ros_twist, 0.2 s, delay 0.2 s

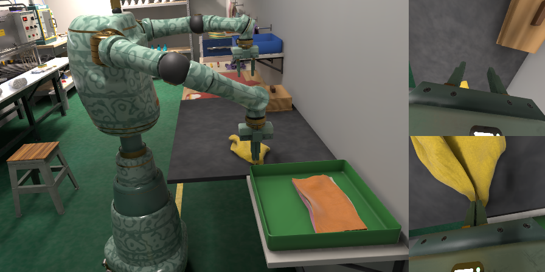R 520 -362 34, -1 -1 -100, 100 0 -1, 2. L 548 90 215, 0 0 -100, 100 0 0, 50. Base. Camera 365 -1355 583, -2 91 -42, 100 -1 -7

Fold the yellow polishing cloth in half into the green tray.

right_twist: {linear: {x: -0.005, y: 0.028, z: 0.000}, angular: {x: 0.00, y: 0.00, z: 0.00}}
right_gripper: {position: 0.000}
left_twist: {linear: {x: 0.000, y: 0.000, z: 0.000}, angular: {x: 0.00, y: 0.00, z: 0.00}}
left_gripper: {position: 0.050}
cmd_vel: {linear: {x: 0.005, y: -0.026}, angular: {z: 0.00}}
